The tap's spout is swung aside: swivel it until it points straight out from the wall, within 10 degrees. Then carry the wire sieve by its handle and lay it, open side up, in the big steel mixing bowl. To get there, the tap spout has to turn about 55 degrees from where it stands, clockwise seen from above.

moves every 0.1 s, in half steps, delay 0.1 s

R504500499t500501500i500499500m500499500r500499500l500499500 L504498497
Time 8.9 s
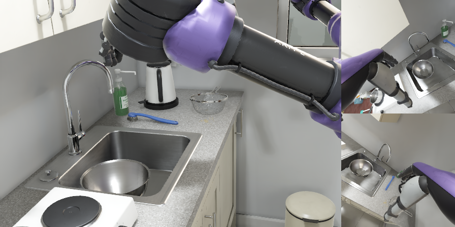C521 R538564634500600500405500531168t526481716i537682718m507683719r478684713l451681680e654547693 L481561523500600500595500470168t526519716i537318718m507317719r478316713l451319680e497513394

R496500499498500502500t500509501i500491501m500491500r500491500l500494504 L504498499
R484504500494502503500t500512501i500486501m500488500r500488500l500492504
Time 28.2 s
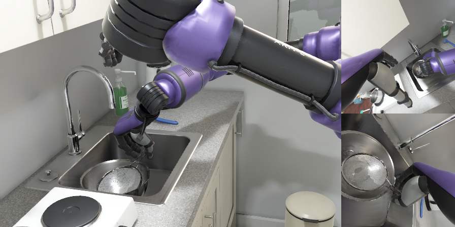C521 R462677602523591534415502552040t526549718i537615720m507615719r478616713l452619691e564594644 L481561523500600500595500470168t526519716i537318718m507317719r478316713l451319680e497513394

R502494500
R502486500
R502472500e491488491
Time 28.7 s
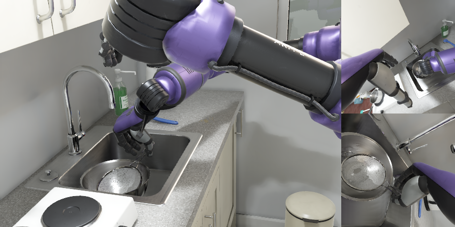C521 R462672602523591534414502552040t526549718i537615720m507615719r478616713l452619691e563591644 L481562523500600500595500470168t526519716i537318718m507317719r478316713l451319680e497513394

R509434519e499476504
R514432536e509474517
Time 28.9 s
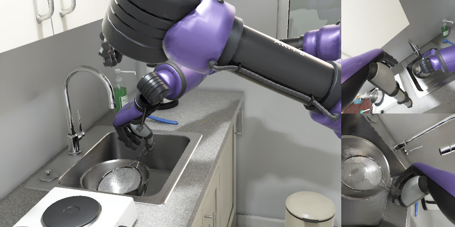C521 R462665604522591535414501552040t526549718i537615720m507615719r478616713l452619691e564587646 L481561523500600500595500470168t526519716i537318718m507317719r478316713l451319680e497513394

R520436554e521474531
R524436569e528472538
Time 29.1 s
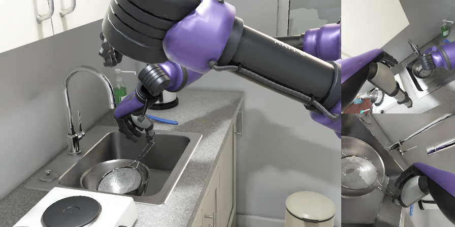C521 R464658609522591535414501551040t526549718i537615720m507615719r478616713l452619691e568584651 L481562523500600500595500470168t526519716i537318718m507317719r478316713l451319680e497513394

R528438579
R526438577
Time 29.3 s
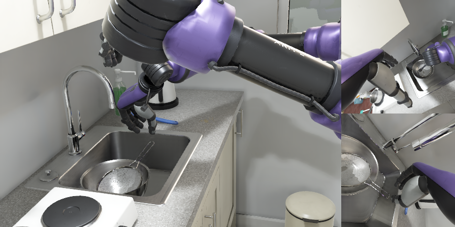C521 R467651617522591535414501551040t526549718i537615720m507616719r478616713l452619691e573580657 L481561523500600500595500470168t526519716i537318718m507317719r478316713l451319680e497513394

R524448567
R518460552
